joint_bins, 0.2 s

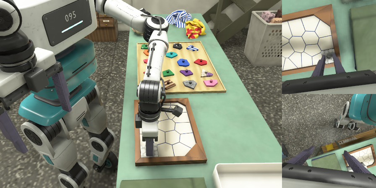R joints 114 75 -84 130 -65 108 -120, 300 -300 310, 0 0 -100, 0 100 0, 128. L joints 76 -3 -96 68 79 -81 -81, 458 -68 39, 0 1 -100, 45 -89 -1, 32. Torso joints 400. Base. Camera 662 -503 687, -36 68 -64, 89 46 -2

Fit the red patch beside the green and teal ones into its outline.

128 128 128 128 128 128 128 255 134 135 133 141 131 121 131 63 128 128 128 128
